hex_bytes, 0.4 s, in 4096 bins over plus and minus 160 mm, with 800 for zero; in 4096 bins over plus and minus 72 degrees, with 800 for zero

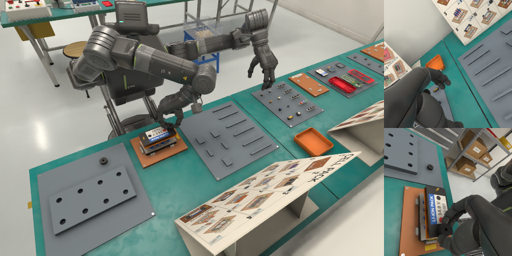R -51 552 498, 0 100 0, -100 0 4, 21, tips 15 29 124, 23 64 125, 7 65 125, -10 43 56, -22 42 51. L 292 491 700, -1 100 0, -51 0 86, 74, tips 15 -2 124, 24 -91 126, 7 -91 125, -10 -40 66, -21 -39 59. Base. Camera 639, 4 75 66, 100 -5 0

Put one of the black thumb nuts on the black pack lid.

80C8038098048033ECADE7F67B68008028468018008267FF8027F982E7FF7F78158008008008008008003C2800800800800800800800800800800800800800800800800800800
